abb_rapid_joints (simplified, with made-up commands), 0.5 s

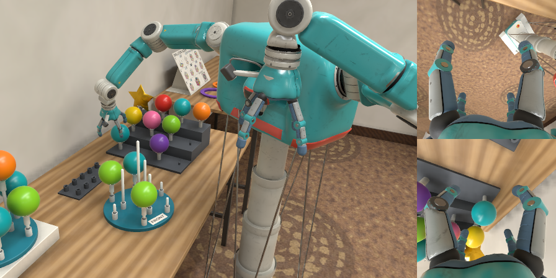R joints 33 82 -76 77 -102 61 -85, 283 -668 908, -24 -28 -93, 15 -96 25, 112, tips 0 -63 123, 62 0 123, 0 62 123, -63 0 123. L joints 78 69 -43 98 -79 116 -41, 439 331 1324, 0 0 -100, 0 -100 0, 126, tips 0 73 123, 73 0 123, 0 -73 123, -73 0 123. Torso joints 629. Base. Camera 934 735 1602, -59 -68 -43, -78 62 7
T_ROB_R: MoveAbsJ [33.1,81.9,-76.1,77.1,-102.3,61.2,-85.4], v10, fine, tool0;
T_ROB_R: g_MoveTo 111.8;
T_ROB_R: Set_thumb [0.0,-62.9,123.1];
T_ROB_R: Set_index [62.2,0.0,123.3];
T_ROB_R: Set_middle [0.0,62.3,123.4];
T_ROB_R: Set_ring [-62.6,0.0,123.3];
T_ROB_L: MoveAbsJ [78.0,69.0,-43.2,97.6,-79.1,115.6,-40.8], v10, fine, tool0;
T_ROB_L: g_MoveTo 126.1;
T_ROB_L: Set_thumb [0.0,72.7,123.1];
T_ROB_L: Set_index [72.8,0.0,123.1];
T_ROB_L: Set_middle [0.0,-72.8,123.1];
T_ROB_L: Set_ring [-72.8,0.0,123.1];
Set_torso [628.6];
Set_base [0.0,0.0,0.0];

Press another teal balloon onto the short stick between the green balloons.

T_ROB_R: MoveAbsJ [25.2,83.0,-76.5,69.2,-97.5,51.2,-95.3], v200, fine, tool0;
T_ROB_R: g_MoveTo 112.1;
T_ROB_R: Set_thumb [0.0,-63.1,123.0];
T_ROB_R: Set_index [62.0,0.0,123.2];
T_ROB_R: Set_middle [0.0,62.2,123.3];
T_ROB_R: Set_ring [-62.4,0.0,123.1];
Set_base [0.2,0.0,0.0];
